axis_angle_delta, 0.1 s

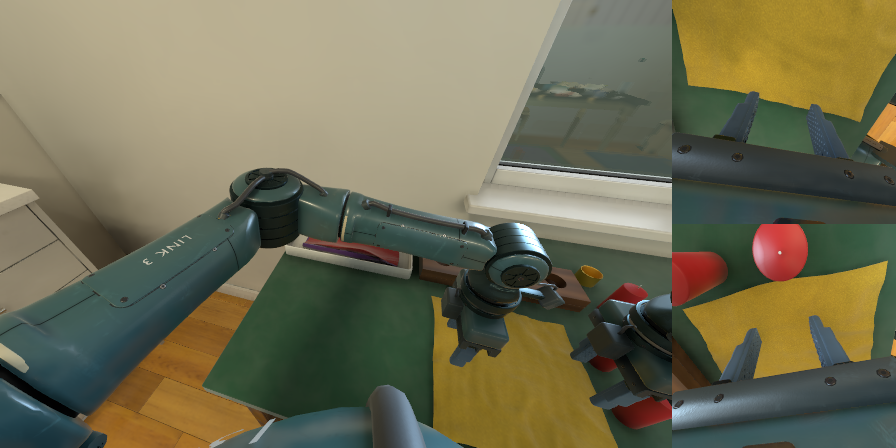R 330 -348 64, -1 0 -100, -99 10 1, 55. L 349 -151 66, 0 0 -100, -99 10 0, 55. Base. Camera 114 16 482, 77 15 -62, 19 -98 0

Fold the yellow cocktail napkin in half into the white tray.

right position: 0.0 0.0 -2.1; rotation: -0.84 -0.54 0.03 0.2
left position: 0.0 0.0 -2.2; rotation: -0.91 -0.42 0.00 0.2
base: 0.0 0.0 0.0
